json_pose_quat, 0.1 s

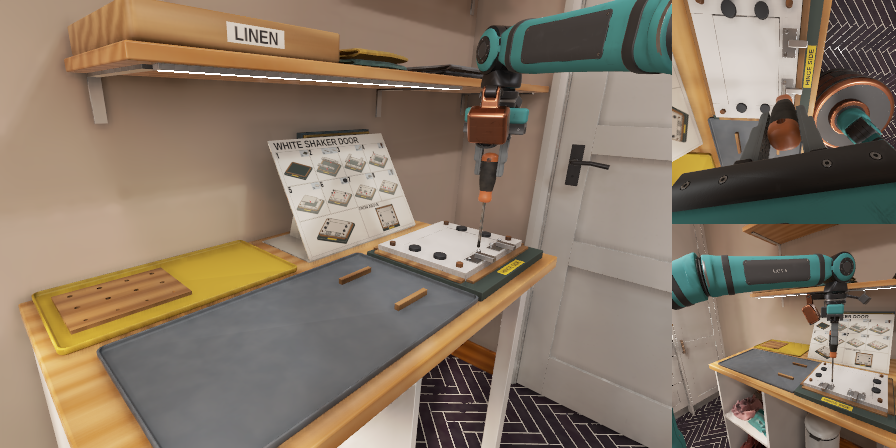R 622 -28 226, 0 0 -100, -66 -75 0, 31. Base. Camera -92 430 352, 94 -18 -30, -19 -98 1
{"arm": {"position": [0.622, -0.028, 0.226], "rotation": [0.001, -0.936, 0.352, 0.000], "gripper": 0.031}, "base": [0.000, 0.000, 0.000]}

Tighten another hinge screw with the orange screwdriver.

{"arm": {"position": [0.623, -0.029, 0.216], "rotation": [-0.004, -0.936, 0.352, 0.002], "gripper": 0.026}}
